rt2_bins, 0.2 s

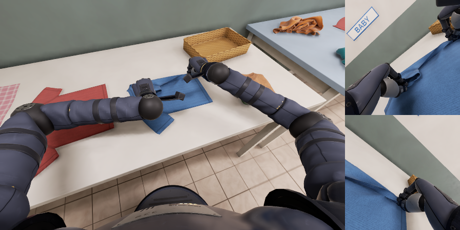R 667 -141 25, 42 10 -90, 88 21 43, 0, tips 15 42 125, 22 49 125, 6 51 127, -13 47 121, -27 49 110. L 548 62 24, 42 10 -90, -88 -20 -44, 0, tips 13 -41 125, 21 -50 125, 4 -51 126, -12 -47 122, -28 -49 109. Base. Head -5 55. Camera 122 -6 463, 57 -5 -82, -9 -100 0

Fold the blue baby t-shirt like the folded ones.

0 128 128 128 128 128 128 255 128 128 128 128 128 128 128 128 128 128 128 128 128 128 128 128 128 128 128 127 128 255 128 128 128 128 128 128 128 128 128 128 128 128 128 128 128 128 128 128 128 128
